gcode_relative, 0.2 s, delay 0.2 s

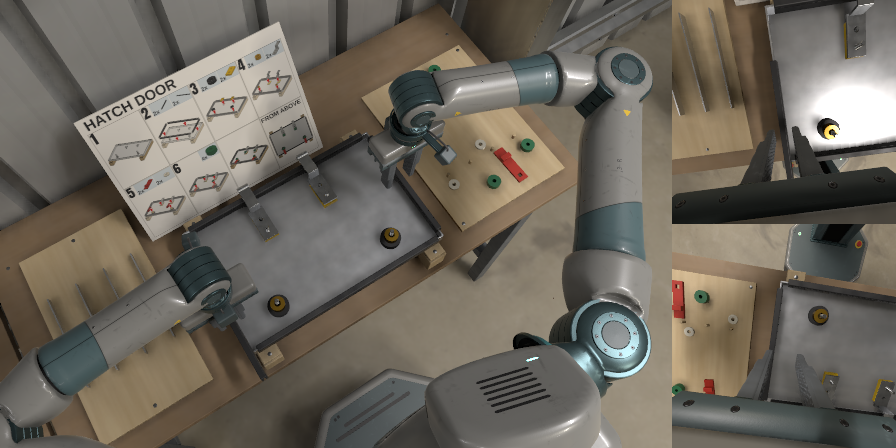R 515 -225 127, 0 1 -100, 0 100 1, 40. L 449 187 97, 0 0 -100, 0 -100 0, 29. Base. Camera 139 155 1169, 31 -20 -93, -53 -85 0

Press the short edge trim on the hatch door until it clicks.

T1 G91 G1 X-11.8 Y-39.7 Z-8.5
T2 G91 G1 X-0.2 Y-0.4 Z0.2
